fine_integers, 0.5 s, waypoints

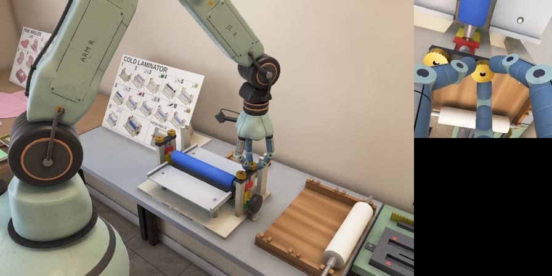R 389 -193 152, 0 0 -100, 97 -25 0, 18, tips 0 -16 146, 15 7 146, -14 10 147. Base. Camera -254 -571 644, 67 55 -49, 63 -77 0
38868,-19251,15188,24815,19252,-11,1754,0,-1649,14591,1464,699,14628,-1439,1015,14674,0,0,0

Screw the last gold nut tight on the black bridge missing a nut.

38768,-19392,15267,31327,2245,-8,288,0,-322,13922,-557,-16,13436,366,-589,13372,-9,-8,-2
